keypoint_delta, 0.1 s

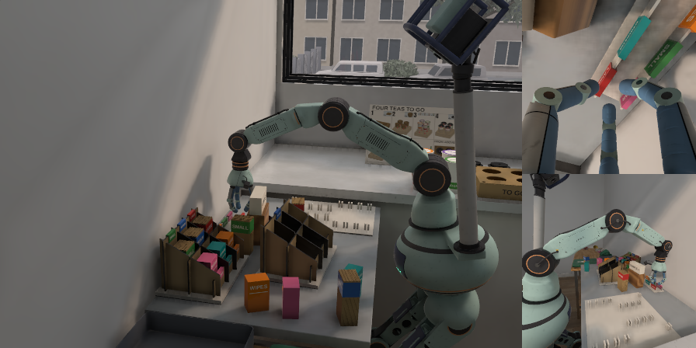R -70 685 1843, 0 100 0, -97 0 23, 29, tips 0 -22 147, 19 11 147, -19 11 147. Base. Camera 750, 0 29 96, 100 -1 0

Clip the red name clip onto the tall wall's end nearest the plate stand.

R501507499495500502504500500i500500500m500500500
